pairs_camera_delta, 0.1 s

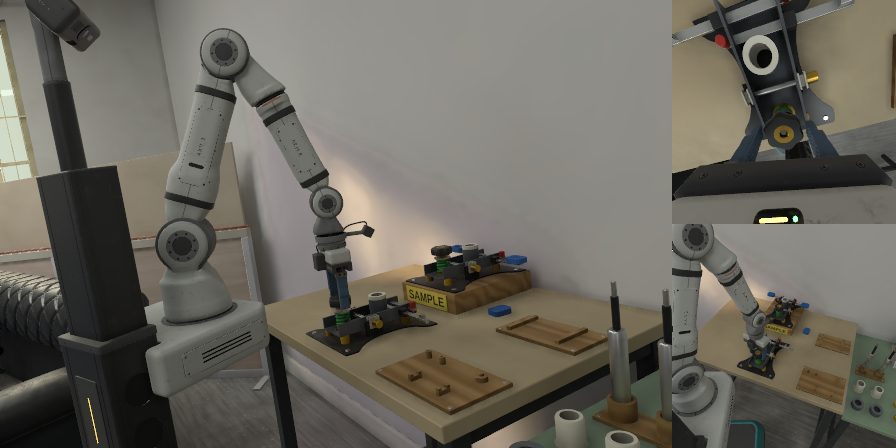R 8 171 1183, 14 98 13, 30 9 -95, 62. Base. Camera 417, -14 -98 -13

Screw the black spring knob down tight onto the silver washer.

position x=+1 y=+0 z=+0 rotation rx=-1.8 ry=-12.7 rz=-1.9 | base forward=+0 left=+0 turn_left=+0.0
